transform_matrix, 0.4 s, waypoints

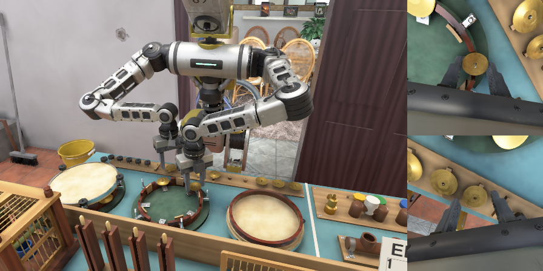R 256 -100 836, 0 0 -100, 65 -76 0, 54. L 359 24 843, 0 0 -100, -65 76 0, 43. Base. Camera 998 214 1398, -85 -21 -48, -25 97 0
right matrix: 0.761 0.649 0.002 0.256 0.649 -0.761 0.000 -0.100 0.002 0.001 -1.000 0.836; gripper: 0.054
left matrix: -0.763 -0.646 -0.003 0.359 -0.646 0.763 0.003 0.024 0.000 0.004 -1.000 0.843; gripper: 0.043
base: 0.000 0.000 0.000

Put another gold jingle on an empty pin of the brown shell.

right matrix: 0.760 0.649 0.002 0.256 0.649 -0.760 0.000 -0.099 0.002 0.001 -1.000 0.827
left matrix: -0.762 -0.647 -0.001 0.359 -0.647 0.762 0.003 0.024 -0.001 0.003 -1.000 0.841; gripper: 0.054
